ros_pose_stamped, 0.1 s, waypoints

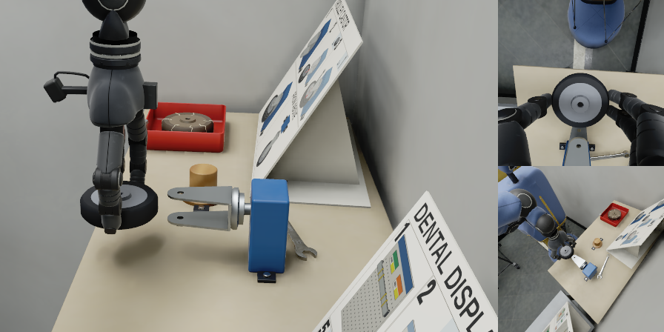R 522 -123 90, 0 0 -100, 2 100 0, 93, tips 0 -60 176, 15 55 178, -15 55 178. Base. Camera 655 -966 494, 4 92 -39, 100 -2 4
pose: {position: {x: 0.5221, y: -0.1230, z: 0.0901}, orientation: {x: -0.009, y: -1.000, z: -0.001, w: 0.001}}
gripper: {position: 0.0928}
thumb: {thumb_x: 0.0000, thumb_y: -0.0604, thumb_z: 0.1762}
index: {index_x: 0.0152, index_y: 0.0549, index_z: 0.1779}
middle: {middle_x: -0.0152, middle_y: 0.0550, middle_z: 0.1780}
base: {forward: 0.0000, left: 0.0000, turn_left: 0.000}

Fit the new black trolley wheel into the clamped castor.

pose: {position: {x: 0.5402, y: -0.1220, z: 0.0896}, orientation: {x: -0.003, y: -1.000, z: 0.000, w: 0.000}}
gripper: {position: 0.0778}
thumb: {thumb_x: 0.0000, thumb_y: -0.0437, thumb_z: 0.1753}
index: {index_x: 0.0152, index_y: 0.0413, index_z: 0.1769}
middle: {middle_x: -0.0152, middle_y: 0.0413, middle_z: 0.1771}
base: {forward: 0.0002, left: -0.0001, turn_left: 0.000}
